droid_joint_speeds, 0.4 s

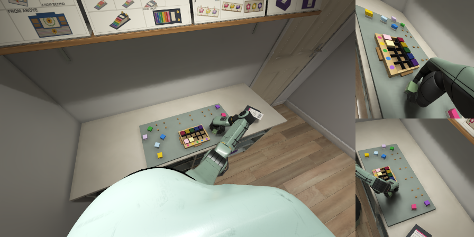R joints 70 37 62 38 -101 -90, 389 -509 53, 1 0 -100, 89 45 0, 15, tips 20 32 149, 21 80 150, 8 52 90, -13 48 79. Torso joints 654. Base. Camera 96 -35 826, 54 -28 -79, -46 -89 0

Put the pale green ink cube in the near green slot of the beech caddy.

[-0.01, 0.00, 0.25, 0.04, -0.19, 0.16, 1.00, 0.002, 0.019, -0.004, 0.004, -0.019, -0.004, 0.000, -0.001, -0.014, 0.000, -0.001, -0.015, 0.000, 0.000, 0.000, 0.000]
